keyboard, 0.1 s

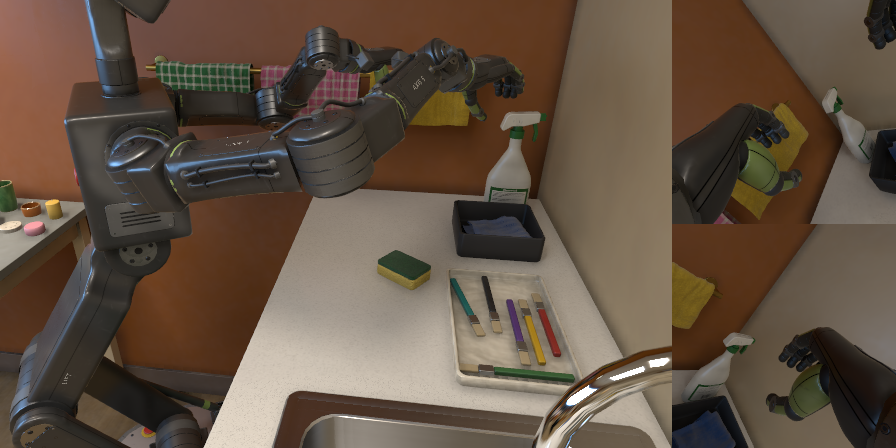R 298 233 958, 46 80 39, 62 -60 50, 47, tips 15 16 124, 21 78 125, 4 78 125, -13 78 122, -28 80 109. L 150 246 1108, 48 83 30, -70 56 -43, 46, tips 15 -16 124, 21 -77 125, 4 -77 125, -12 -78 122, -28 -80 109. Base. Camera 1483, 0 46 89, 100 0 0

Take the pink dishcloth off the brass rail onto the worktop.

R> a2 r13 w3 i1 q2 l1 L> a3 r17 w4 i1 q1 l1
